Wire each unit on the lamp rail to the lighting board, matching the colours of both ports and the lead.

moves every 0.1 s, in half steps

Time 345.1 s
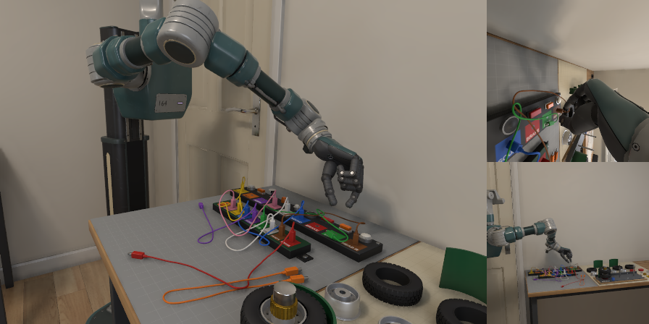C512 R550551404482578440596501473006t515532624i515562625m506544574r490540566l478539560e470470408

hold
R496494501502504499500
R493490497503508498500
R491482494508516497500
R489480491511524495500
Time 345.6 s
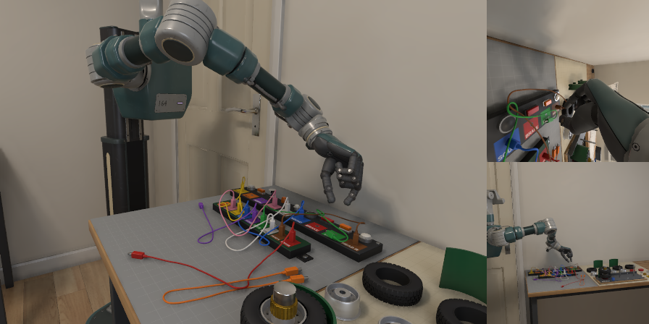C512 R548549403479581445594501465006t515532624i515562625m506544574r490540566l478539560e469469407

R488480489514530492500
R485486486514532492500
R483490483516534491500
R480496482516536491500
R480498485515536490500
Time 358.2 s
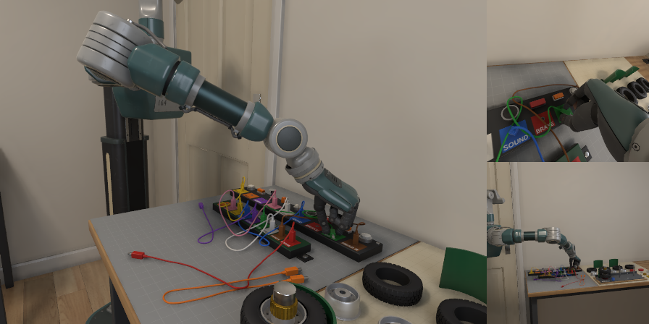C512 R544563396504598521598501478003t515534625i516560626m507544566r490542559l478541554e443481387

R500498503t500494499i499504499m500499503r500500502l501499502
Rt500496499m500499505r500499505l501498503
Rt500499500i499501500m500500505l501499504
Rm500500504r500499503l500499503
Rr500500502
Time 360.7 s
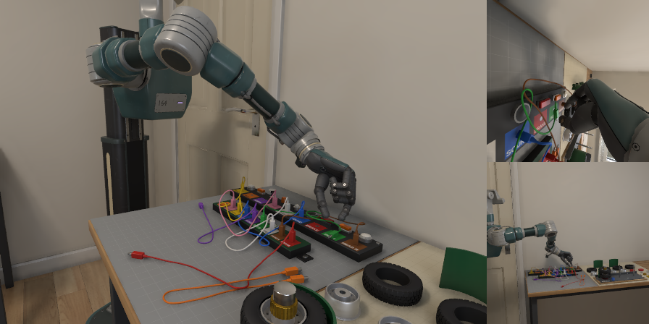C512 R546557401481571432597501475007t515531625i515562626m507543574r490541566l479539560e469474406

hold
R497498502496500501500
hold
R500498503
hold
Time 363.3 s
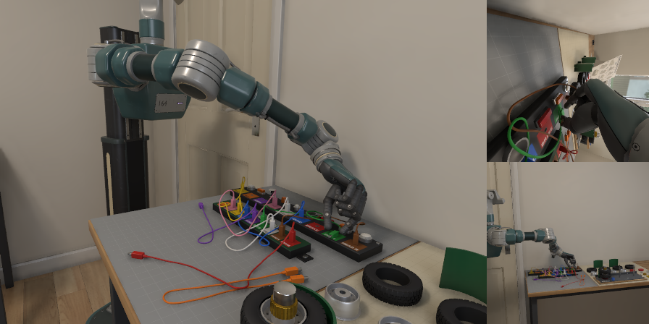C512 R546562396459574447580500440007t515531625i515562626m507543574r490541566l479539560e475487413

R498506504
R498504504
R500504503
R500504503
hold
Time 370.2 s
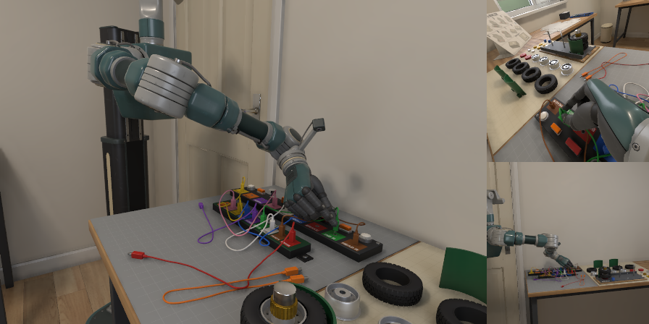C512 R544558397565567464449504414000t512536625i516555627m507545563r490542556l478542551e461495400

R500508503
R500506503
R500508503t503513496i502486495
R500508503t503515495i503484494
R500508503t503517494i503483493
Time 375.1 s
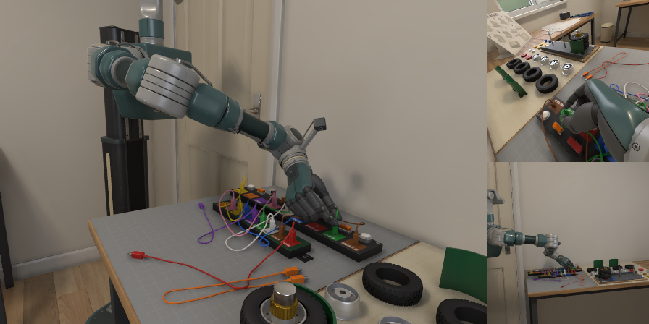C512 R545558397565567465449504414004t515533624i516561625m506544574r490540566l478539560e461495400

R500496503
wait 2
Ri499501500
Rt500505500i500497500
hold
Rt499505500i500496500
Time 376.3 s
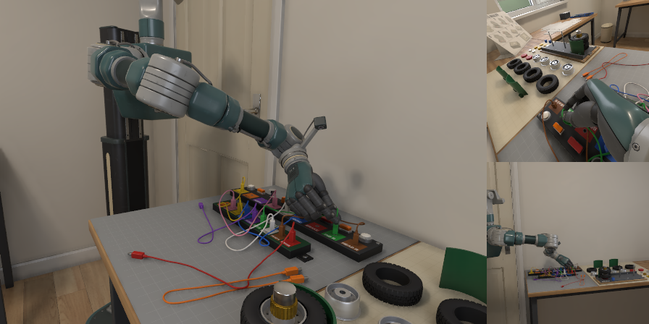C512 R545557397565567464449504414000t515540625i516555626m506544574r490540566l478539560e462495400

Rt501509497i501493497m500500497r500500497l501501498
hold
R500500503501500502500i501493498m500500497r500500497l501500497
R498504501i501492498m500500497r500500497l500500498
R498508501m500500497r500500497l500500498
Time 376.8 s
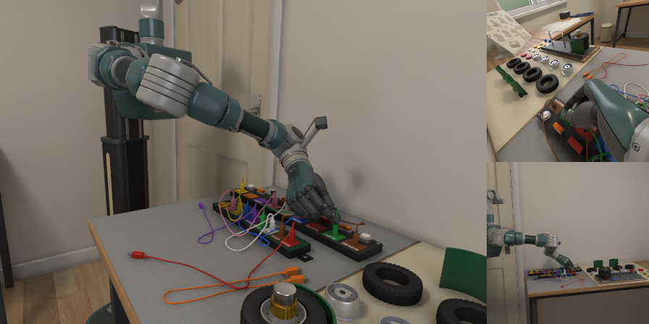C512 R545557397564568465449504414000t515541625i516555626m506544570r490540563l479539556e462495400

R497514502502498499500t501509497i502492497m500500497r500500497l500500498
R498518504t501511497i502491497m500500497r500500497l500501498
R498520504501500502500t500512496i501490496m500500497l500501498
R498518504t500512496i501488496m500500497r500501498l500501498
R498516504t499512496m500500497l500501498
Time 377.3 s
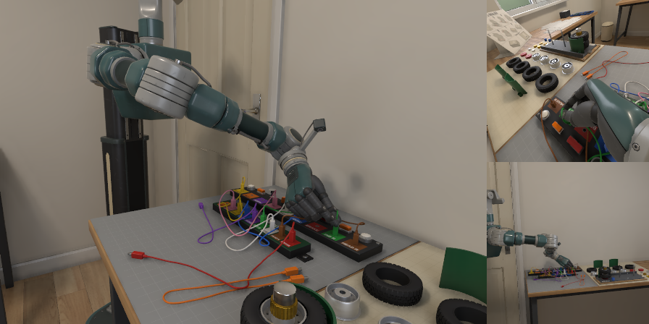C512 R545559397565567465449505414000t517542625i516556626m506544566r490540559l479540553e461496400

Rm500501498r499501498l500501498
Rm500501498
hold
Rr500502499
hold
R500508503
R500502500
R502500499
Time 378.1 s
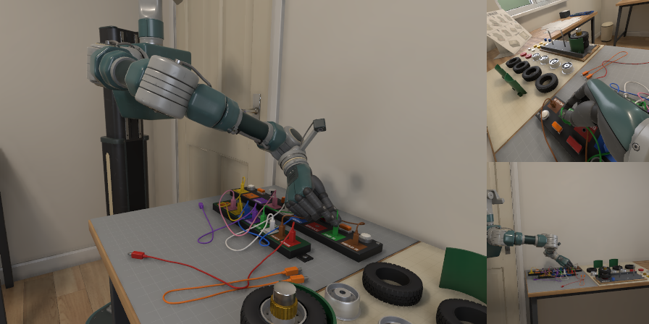C512 R545559397565568465449505414000t518542625i516555626m506545563r490543556l478542551e461496400

R500500500
hold
hold
R500498503
hold
hold
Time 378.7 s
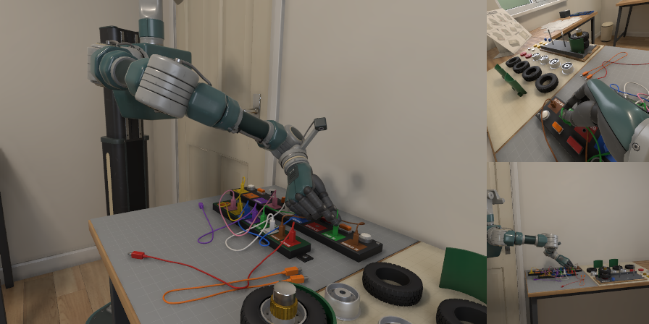C512 R545558397565568466449505414000t517542625i516555626m506545563r490543556l478542551e461495400

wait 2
Rt499507497i502492497m500500502r500499502l500500501
Rt498498499i500500499m500497504r500498504l501497503
Rt498491499i499506499m500499509r500498508l501498505
Rt498490499i499507499m500500505r500499505l500499504
Rt499491500i499506500m500500503l500500502
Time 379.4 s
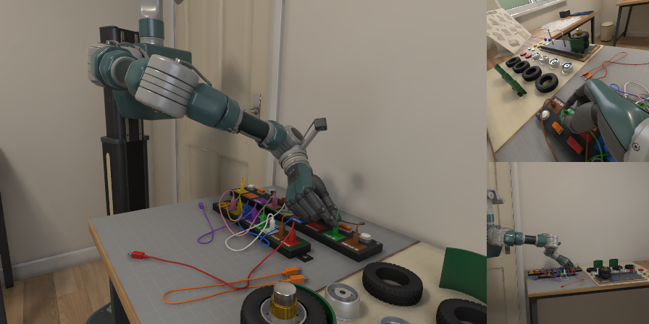C512 R545558397565568466449505414004t515534624i516561625m506544570r490541563l478539556e461495400

Rm500500502r500500502l500500502
Ri500501500
Rt500498500m500500502r500500502
Rm500500502r500500502l501500502
R498496504
R490488507
R480478514498500501500t500500501e494478492
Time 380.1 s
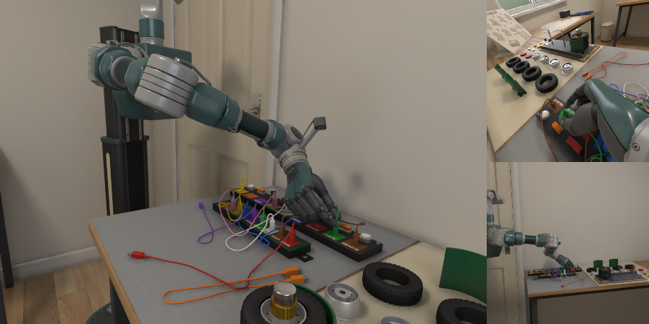C512 R544557398565568466449505414008t515530624i516563625m506543574r490541566l479539559e461495399

R473472517500496503500e495462489
R473470517502492506500e491462487
R475468510505486514500t500501500
R479466505508478521500
R481470491509474523500
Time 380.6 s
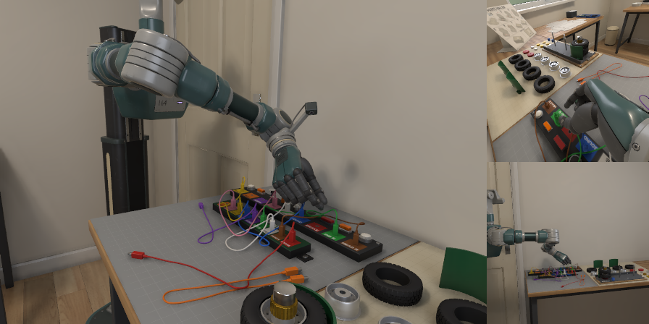C512 R537550401561575475458503409007t515530625i516563625m506543574r490541566l479539559e456484394

R484472477509472523500
R482478464508472526500
R476482456506472525500
R472490449504472527500
R468494444502474528500e449492477
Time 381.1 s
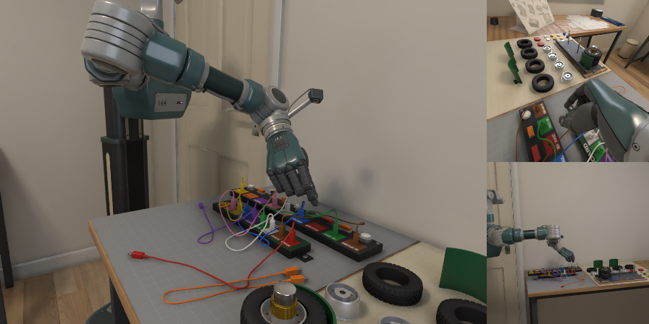C512 R531546391545589494482503402007t515531625i516563625m506543574r490541566l479539559e443476387

R469496441501474526500
R470498443500472527500
R470504443498472528500
R469512446498474528500
R474528452497474527500
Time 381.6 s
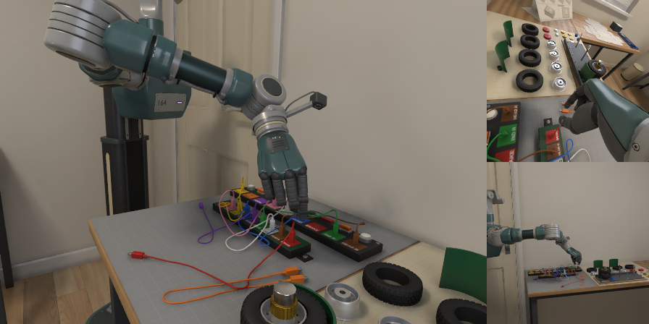C512 R522547376521598503507502400007t515531625i516563625m506543574r490541566l479539559e432474383

R477542460494474526500
R484550470492474527500
R489548481492474527500
R494536492493478522500
R499522498494484516500
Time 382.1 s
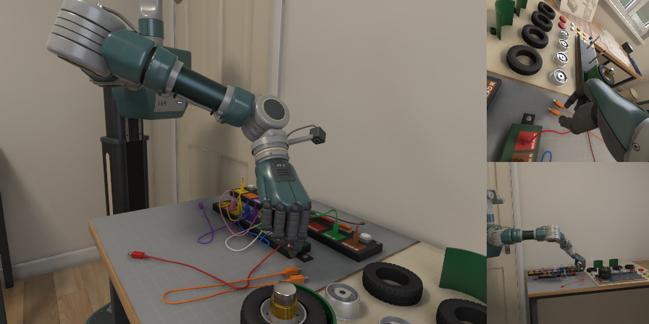C512 R517559368497600500529501404007t515531625i516563625m506543574r490541566l479539559e434477383

R500510503496492508500
hold
hold
R498498501500500500500
hold
hold
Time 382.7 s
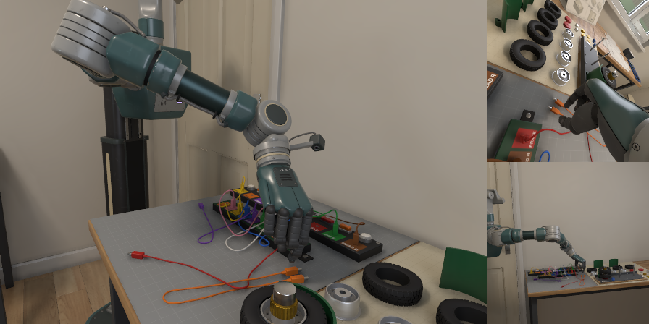C512 R517560367493600498533501406007t515531625i516563625m506543574r490541566l479539559e436478384

R498498501501500492500
R496500501506498484500
R490500500506498481500
R492498499506498481500
R494498502506498481500
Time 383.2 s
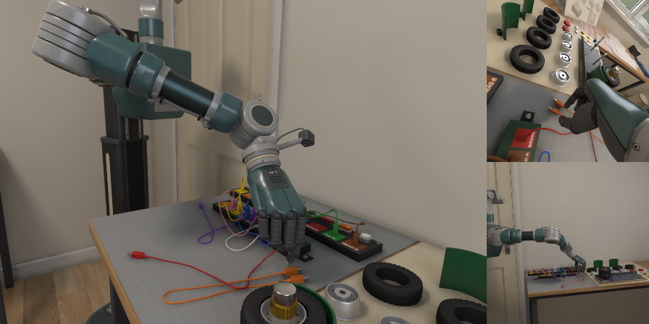C512 R516561367506600503534500406007t515531625i516563625m506543574r490541566l479539559e428479381

R494500502506498481500
R493500500506498481500
R494502499507498483500
R498508501507500483500
R502514503506500481500
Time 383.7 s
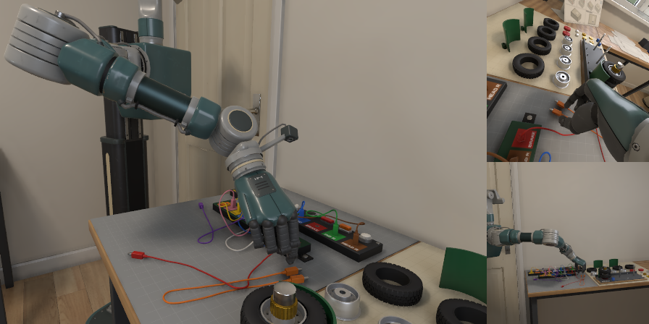C512 R516561367522597509536501407007t515531625i516563625m506543574r490541566l479539559e420482379

R503518505
R503520505
R505518504
R502516503
R500512503
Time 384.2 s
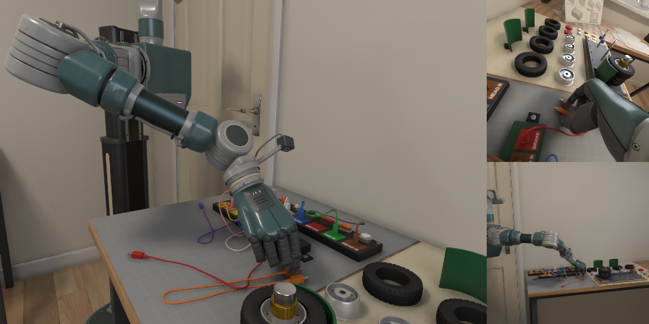C512 R517567367527596511536500407007t515531625i516563625m506543574r490541566l479539559e420485379

R500510503
hold
Rt500501500
hold
R498502501
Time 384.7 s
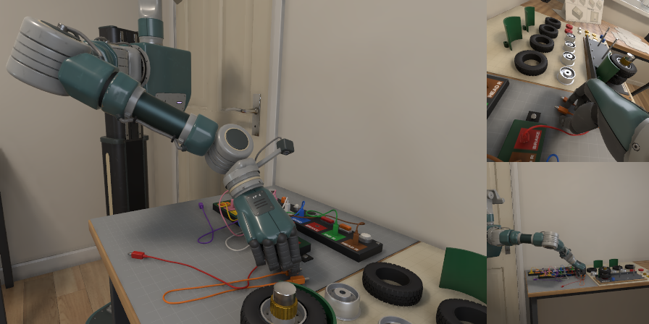C512 R517568367527596511536500407007t515531625i516563625m506543574r490541566l479539559e420485380

Rt500504499i499499500
Rt500507500i500497501
hold
Rt500506500i501495500
Rt500507499i501493499
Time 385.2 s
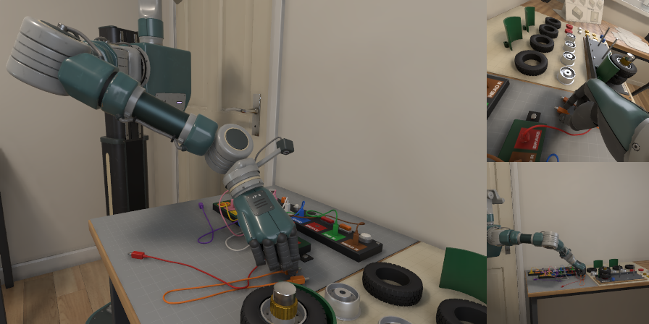C512 R517568367527596511536500407001t515535625i516559626m506543574r490541566l479539559e420485380

Rt500508499i501493500
Rt500506498i500496499r500500499
Rt500510496i501492496m500500498r500500497l500500498
Rt500512496i501491496m500500497
Ri502490496m500500497r500500497l501500497
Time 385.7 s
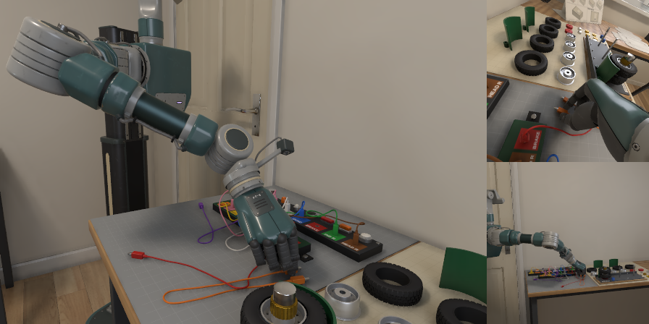C512 R517568367527596511536500407000t515537625i516557626m507544572r490541564l479539558e420486380

Ri502490497m500500497r500500497
Rm500500497r500500497l501501498
Rm500500497r500500497l500500498
R498498501t501513496i502488496m500500497r500500497l500500498
R498480501t501517494i502485494m500500497l500500498e494488499
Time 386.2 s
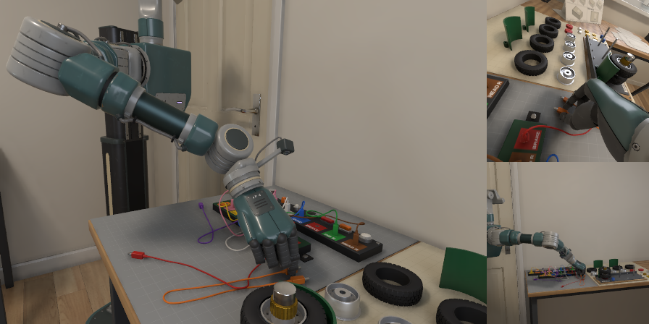C512 R517568367527596511536501407000t515537625i517557626m507544567r490540559l479540554e420485380

R497456502500498500500t501515495i501486495m500500497r500501497l500501498e488474496
R490440507498490501500t501510497i501491497m500500497l500501498
R479438512498480504500t501509498i501492498m500501498l500501499
R467440519496474505500m500501500r499501500
R454450525496470508500
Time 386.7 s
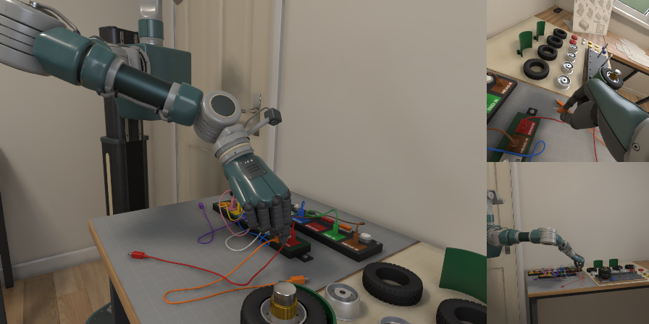C512 R512553370523597513549500413000t515538625i516558626m507545564r490542557l478541552e412478379

R438466534496468508500m500500501
R426482540496466508500t502509497i502490497
R418492543495466506500
R416498544493468507500t502511497i502488496
R416500544493468507500t502512496i502487495m500500499r500501499
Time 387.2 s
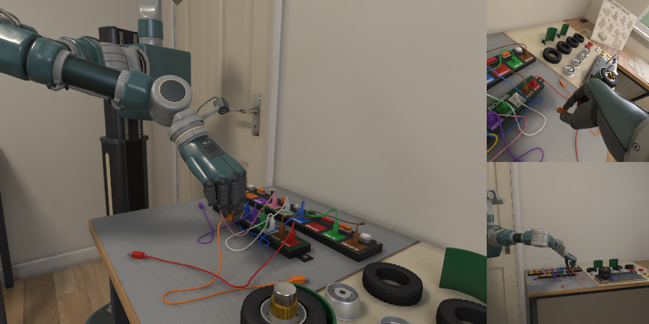C512 R491549380512599513573500432000t515538625i516558626m507545565r490542557l478541552e389478380

R415500545495468506500t502514495i502486494l500501499
R415504545495466506500t502515494i502485494m500500498
R416512544493466505500t502517494i502484494r500501499
R427526542493468505500
R439536535492468506500t502514495i502486495
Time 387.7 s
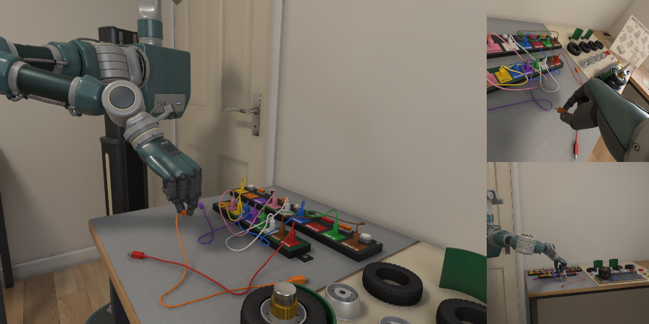C512 R469553391504600509590500457000t515538625i516558626m507545563r490543556l478542551e366484388

R452542526491468504500t502509497i502490497
R465542520492468503500t502508498i502492498m500500501
R480532514494474502500r500499501l501499501
R492520506495482503500i501491497m500500502
R498520504497490502500
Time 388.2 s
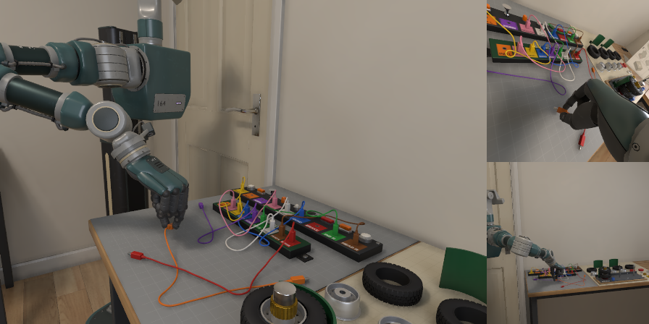C512 R462562394500600503598501479000t515537625i516558626m507545564r490542557l479541552e361485392

R500524503
R500522503
R500516503
R500512503
R500510503
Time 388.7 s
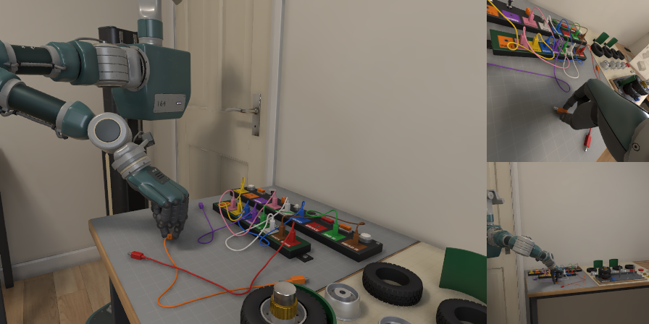C512 R462567394500600503598501480000t515537625i516557626m507545565r490542557l479541552e363485390

hold
Rt501510497i501491497r500500501l500500501
Rt502511496i502489496r500501500
Rt502513496i502488496m500500499r500501499l500501499
Rt502510497i502490497r500500499
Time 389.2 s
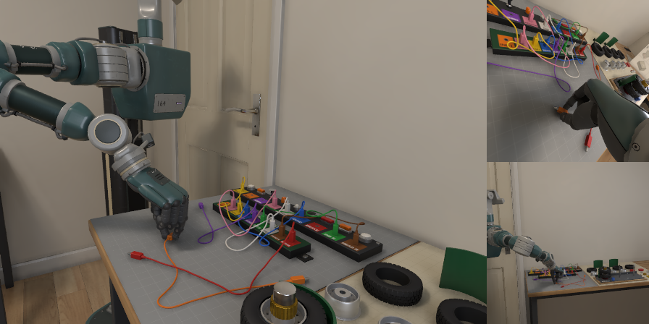C512 R462567394500600503598501480000t515538625i516558626m507545564r490543557l478542552e363485390

Rt500503499i500497499l501500500
Rt500499500i500501500m500500501r500499501l500499501
Rt500498500
Rt500498500i499502500
Rt500498500i499502500
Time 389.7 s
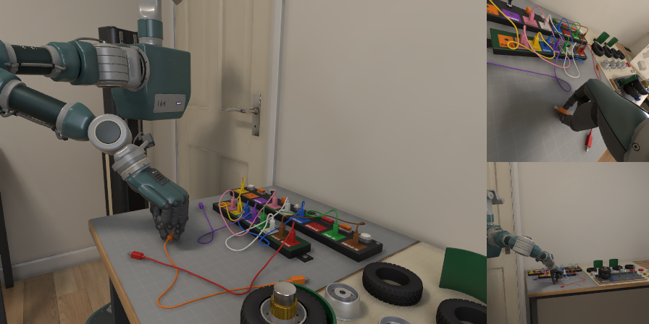C512 R462567394500600503598501480002t515535625i515560626m507545565r490542558l478541552e363485390

Rt500494500i499505500m500500501r500500501l501500501
Rt501496500i500503500m500500502r500500503l500500503
Rm500498505r500500504l500500503
Rt500500499r500500504l500500503
Ri500499499m499500502r500500502
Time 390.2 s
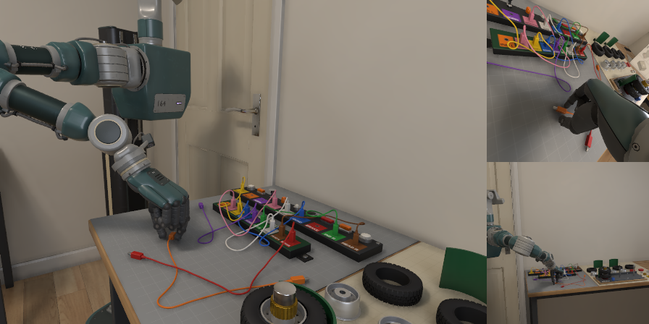C512 R462567394500600503598501480007t515531625i516563626m507543570r490542562l478541556e363485390

Rm499500502r500500502l500500502
Rm500500502r500500502
R500498503m500499503
R500496503m500500502r500499501
R500488503m500501502r500499501l501499501
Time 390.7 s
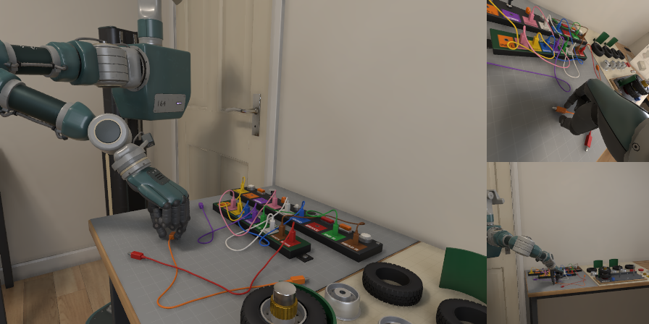C512 R462567394500600503598501480006t515531624i516562625m506543573r490541565l478541558e363485390

R500480503
R500474503r500499501
R501472502l500499501
R501482504
R501492504
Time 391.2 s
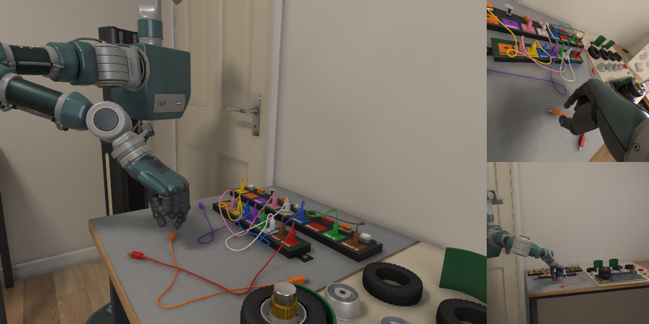C512 R462561394500600503598501480007t515531624i516562625m506544574r490540566l478539559e361485391

hold
hold
R500496503500510500500
R500494503500520500500
R500492503497528500500
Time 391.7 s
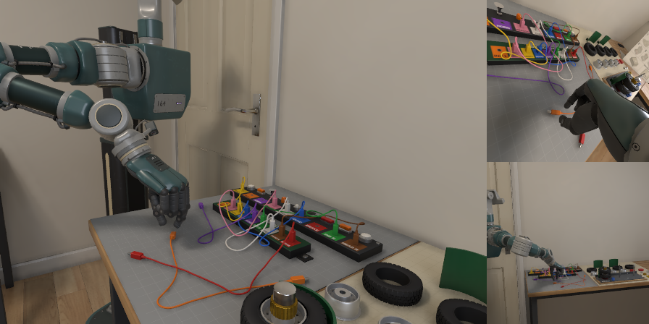C512 R462560394500600503596501470007t515531624i516562625m506544574r490540566l478539559e361485392

R500492503496534501500
R500492503497536502500
R501494504495536503500
R502494503495538503500
R502494503495538503500
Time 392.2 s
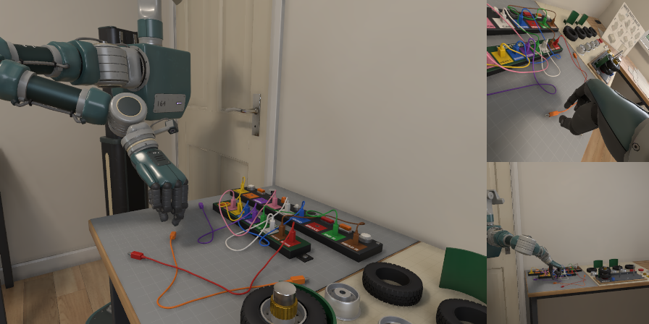C512 R462559394498600499580501440007t515531624i516562625m506544574r490540566l478539559e366484389

R501494502493538505500
R501496502495536506500
R502496503495536506500
R502496503495536506500
R501494502495536506500
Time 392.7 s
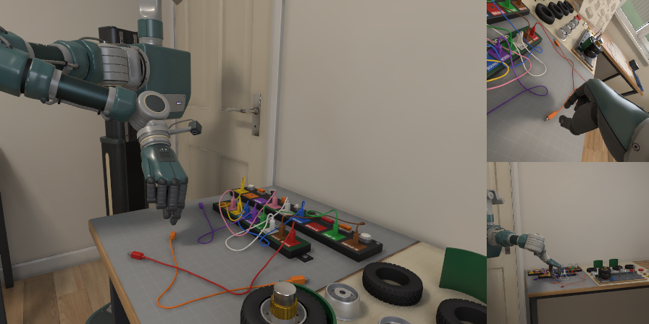C512 R462558394492600495555500417007t515531624i516562625m506544574r490540566l478539559e379483383

R503496500496538508500e564490480
R503498500495538511500
R503496500495536511500
R503496500497536510500
R503498500497536510500
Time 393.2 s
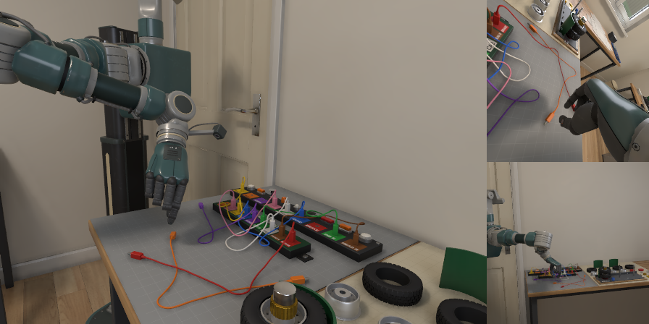C512 R463557393483598496523500403007t515531624i516562625m506544574r490540566l478539559e397482379

R503498500498536511500
R502498499498536511500
R502498499501534512500
R502500499501534512500
R503500498501536512500
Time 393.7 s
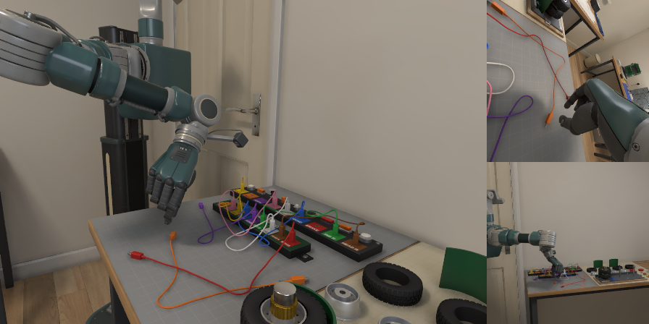C512 R463557393472596503491500400007t515531624i516562625m506544574r490540566l478539559e410482378

R503500498501536512500
R503498498501536512500
R502500499504534512500
R500500497505534511500
R500502497505536511500
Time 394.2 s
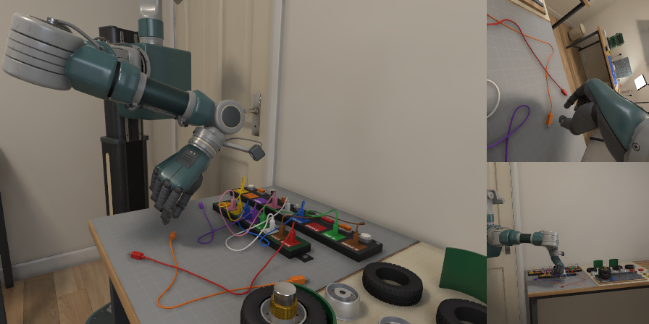C512 R463557392465592516458500409007t515531624i516562625m506544574r490540566l478539559e418484379

R502502496505536511500
R502502496505534511500
R500502497508534511500
R499502496508534511500
R499502496509536509500
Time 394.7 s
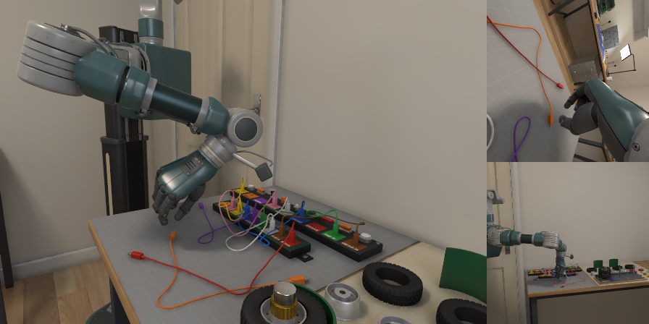C512 R464558391464587534431500427007t515531624i516562625m506544574r490540566l478539559e423486380

R498502497509536509500
R498504497510534508500
R498504497510534508500
R498504497513534508500
R496504498513534508500e520470503
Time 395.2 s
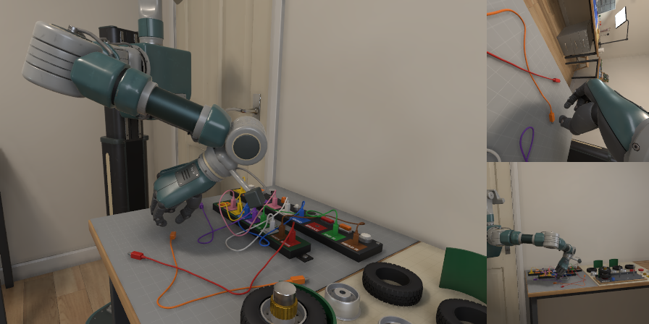C512 R464559390472579554411500453007t515531624i516562625m506544574r490540566l478539559e425486380

R496506498512534506500
R498504497512534504500
R494508499515534504500
R494508499514534502500
R496508501511530502500
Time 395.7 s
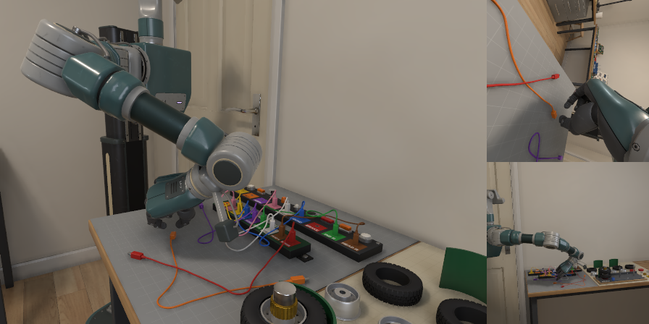C512 R464560390488571570401500484007t515531624i516562625m506544574r490540566l478539559e425486381

R496508501508522501500
R498504501506512501500
R500500503
hold
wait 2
R498506511498502501500
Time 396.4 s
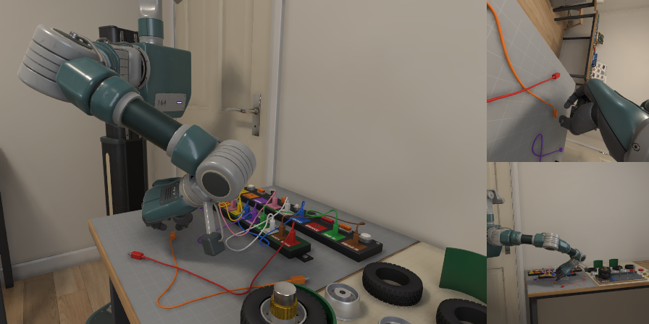C512 R463561390493568573400500491007t515531624i516562625m506544574r490540566l478539559e424488380

R497514520
R496518522500502500500
R498518518
R498516511
R500514507
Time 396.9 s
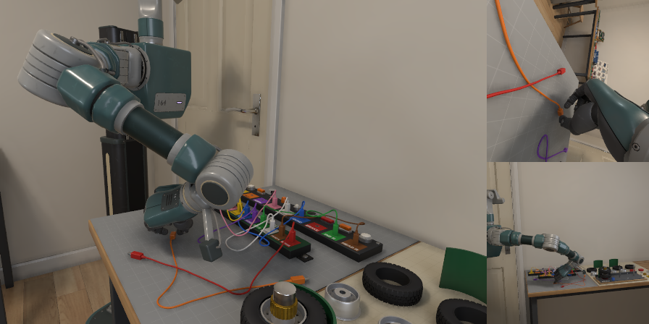C512 R463566394494569573400499493007t515531624i516562625m506544574r490540566l478539559e424490381

R501512504
R500510503
hold
hold
Rt500503500i500498500
Rt501505499i501496499m500500497r500500498l501501498
